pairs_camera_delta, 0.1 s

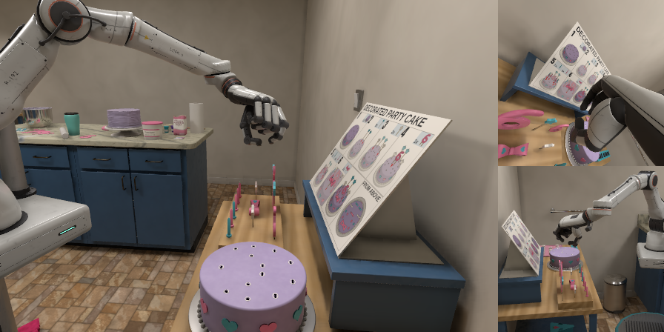R 46 -59 828, 8 99 -11, 85 -13 -52, 9, tips 24 45 154, 25 88 156, 9 62 105, -14 57 94, -30 55 84. Camera 1306, 2 -96 -28

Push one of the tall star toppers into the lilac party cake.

position x=+16 y=+18 z=+9 rotation rx=-3.8 ry=-8.0 rz=+2.0 grip=+1 thumb thumb_x=+0 thumb_y=+0 thumb_z=+0 index index_x=+0 index_y=+0 index_z=+0 middle middle_x=+0 middle_y=+0 middle_z=+0 ring ring_x=+0 ring_y=+0 ring_z=+0 little little_x=+0 little_y=+0 little_z=+0
